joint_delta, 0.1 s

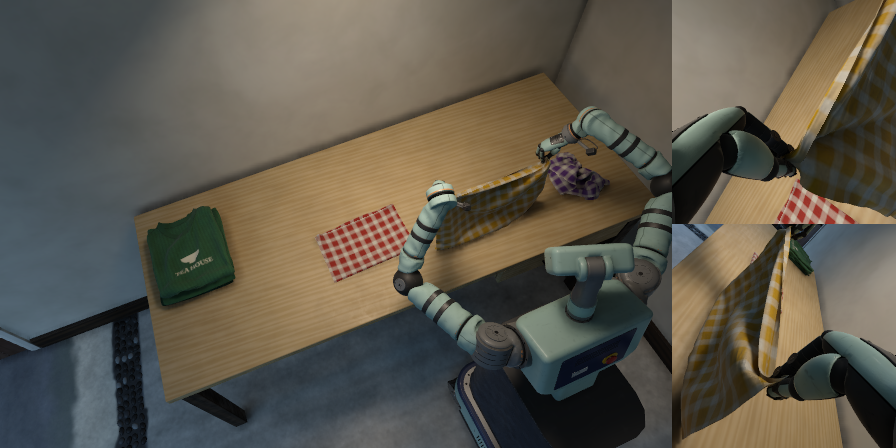R joints 104 78 -64 82 147 -90 -7, 585 -252 1064, 2 -1 -100, 44 90 0, 0, tips 13 36 105, 18 41 105, 4 39 105. L joints 84 42 -14 99 110 -138 76, 584 145 1081, 4 -2 -100, -91 42 -5, 0, tips 7 -37 104, 18 -38 104, 2 -42 107. Torso joints 150. Base. Camera -117 658 2394, 50 -12 -86, -38 -92 -9

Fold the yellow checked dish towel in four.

R505485480475495512478500t504534482i496478488m501489493 L491481512482465509467500t510468483i496519489m502515491 B500500500
